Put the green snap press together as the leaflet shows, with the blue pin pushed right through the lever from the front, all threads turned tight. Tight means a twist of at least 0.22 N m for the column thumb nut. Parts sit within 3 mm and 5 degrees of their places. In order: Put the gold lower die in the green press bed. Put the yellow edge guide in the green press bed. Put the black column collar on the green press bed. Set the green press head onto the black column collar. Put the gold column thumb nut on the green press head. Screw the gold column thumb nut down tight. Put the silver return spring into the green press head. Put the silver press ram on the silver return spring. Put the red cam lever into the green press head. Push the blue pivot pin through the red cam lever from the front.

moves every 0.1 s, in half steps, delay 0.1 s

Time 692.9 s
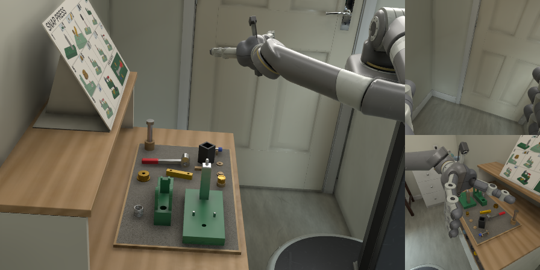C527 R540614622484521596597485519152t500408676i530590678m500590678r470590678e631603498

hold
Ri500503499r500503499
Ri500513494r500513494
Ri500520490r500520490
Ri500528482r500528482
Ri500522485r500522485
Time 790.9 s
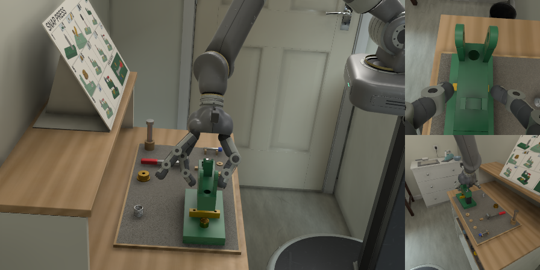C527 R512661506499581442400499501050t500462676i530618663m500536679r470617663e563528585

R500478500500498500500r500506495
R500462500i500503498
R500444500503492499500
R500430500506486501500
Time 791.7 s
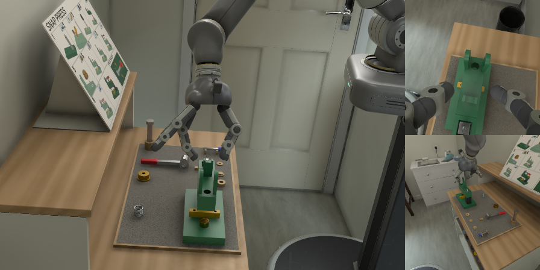C527 R511639508508585449402499482050t500462676i530624657m500536679r470624657e572517579

R474500527514466502500
R468520534513468504500
R469530536513468504500
R469532536513468506500
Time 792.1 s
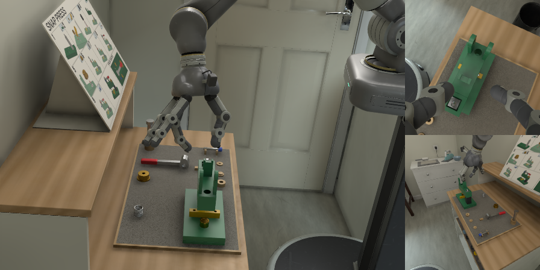C527 R506641515517591461410499457050t500462676i530624657m500536679r470624657e567524576

R468532535512468508500
R469532536512466508500
R469532536511468510500
R469532536511468510500
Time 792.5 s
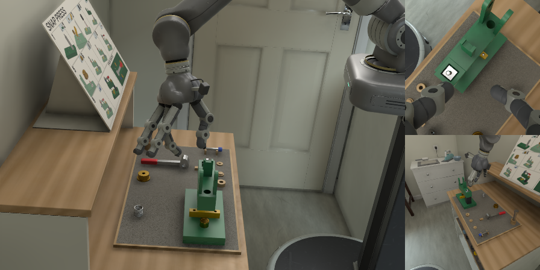C527 R499648523521595475424500435050t500462676i530624657m500536679r470624657e561532575

R469532536510468511500
R468532538510468511500
R470532539510468511500
R471532537509468513500
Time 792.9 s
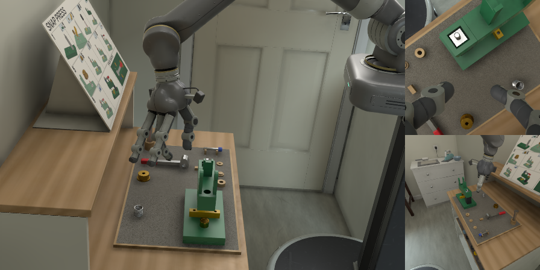C527 R492655532518598487442500418050t500462676i530624657m500536679r470624657e558539573

R469532536507468514500
R471532537507468514500
R470532539507468514500
R468532538505468513500
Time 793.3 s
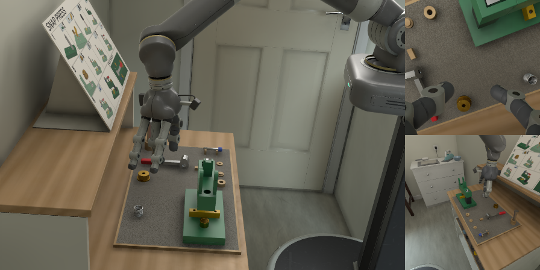C527 R485663540510599496465500406050t500462676i530624657m500536679r470624657e556542574

R461534535503470512500
R449534533503472512500
R448526526502478510500
R460516514501488507500
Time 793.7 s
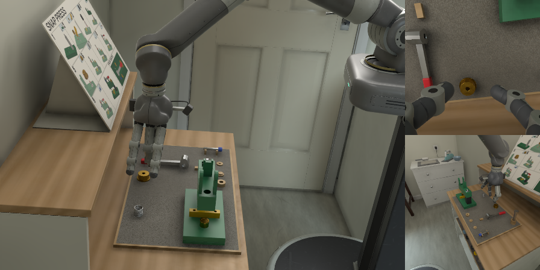C527 R475670548502600500487500401050t500462676i530624657m500536679r470624657e552550577

R476508504
hold
hold
hold
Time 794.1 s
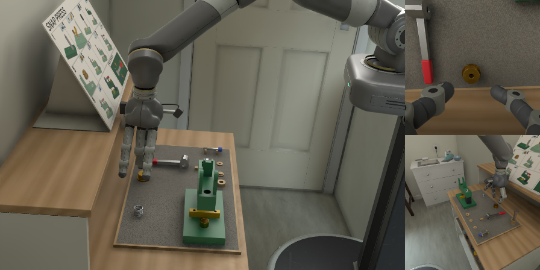C527 R470672549500600500490500400050t500462676i530624657m500536679r470624657e551552577

hold
hold
R499508502t500502500m500496499
R501520503t500509498i500497502m500486496r500496503
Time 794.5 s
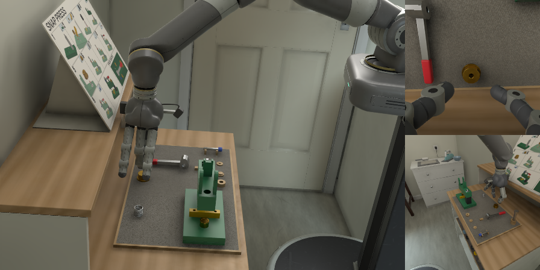C527 R470672549500600500490500401049t500463676i530624657m500535678r470624657e551552577

R502538501t500503500i500500499m500494499r500500501
R500548500t500510498i500496503m500486497r500496504
R500544500t500499501i500503498m500505502r500503498
R502534501
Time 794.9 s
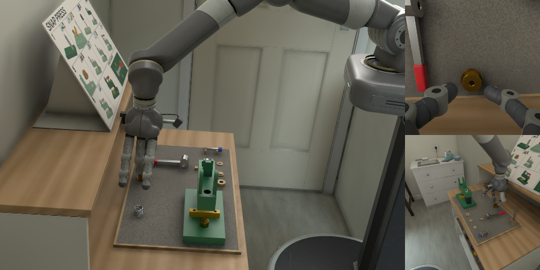C527 R470682550500600500490500401030t500470675i530622659m500523676r470622659e549559576

R500520500500500500500t500496501
R500510500
R500504500m500502500
hold
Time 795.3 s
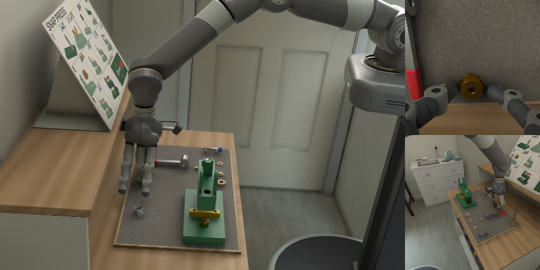C527 R470685550500600500490500401042t500466676i530625657m500532678r470625657e548561576

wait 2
R500500500t500505500m500495500
R502502501
R502504501m500495500
Rt500505500m500495500
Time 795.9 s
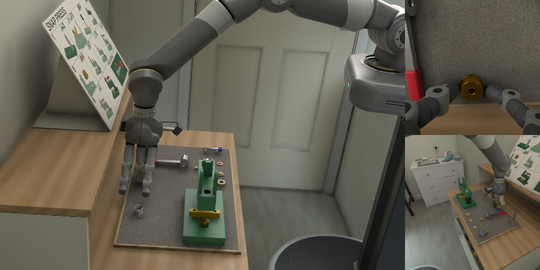C527 R471685550500600500490500401034t500470676i530625657m500528678r470625657e548561576

Rt500505500m500495500
Rt500505500m500495500
R500500500t500499500m500495500
Rt500506498i500499501m500490497r500499501
Rt500513495i500495504m500480492r500495504
Rt500520492i500491507m500472487r500491507
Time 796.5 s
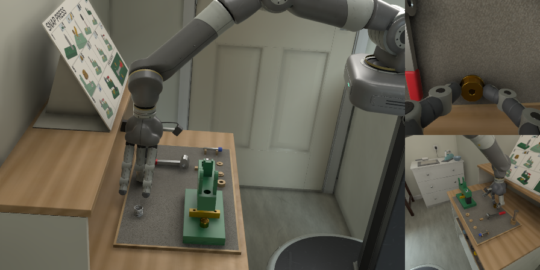C527 R471685549500600500490500401027t500473676i530624657m500523678r470624657e548561576

Ri500492507m500473488r500492507
R503494499500502500500t500520493i500492506r500492506
R506486496i500492506m500473488r500492506
R517472488500506500500i500492506r500492506
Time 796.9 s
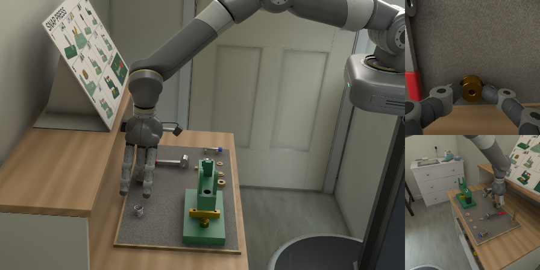C527 R471685549500600500489500401024t500474675i530614666m500522677r470614666e549560576

R530460479500510500500i500492505r500492505
R545446471500516500500e530430479
R557434465500520500500i500497502r500498501
R564430459500522500500i500496502m500472488r500496502
